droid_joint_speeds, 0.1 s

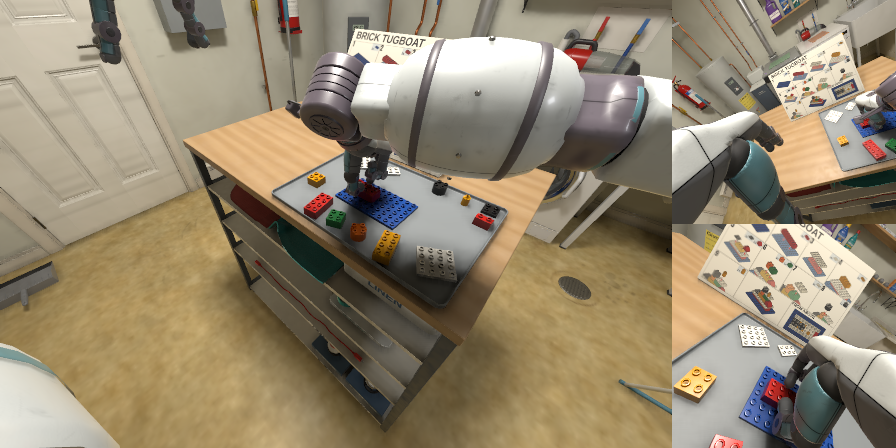R joints 132 6 -91 101 59 -101 108, 698 204 27, 2 0 -100, 96 -28 1, 7, tips 24 40 132, 26 79 133, 8 56 78. L joints 46 90 35 118 93 -96 28, 537 496 299, 0 0 -100, -100 0 0, 119, tips 21 14 152, 30 -130 154, 6 -130 154. Torso joints 269. Camera 255 40 362, 64 35 -69, 48 -88 0

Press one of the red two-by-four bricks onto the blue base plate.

[0.04, 0.03, 0.07, 0.04, 0.03, 0.09, -0.22, 0.91, 0.000, -0.023, 0.004, 0.000, 0.013, 0.005, 0.000, -0.005, 0.025, -0.01, 0.01, -0.01, -0.01, 0.00, 0.02, 0.00, 0.00, 0.000, 0.000, 0.000, 0.000, 0.000, 0.000, 0.000, 0.000, 0.000, 0.001]
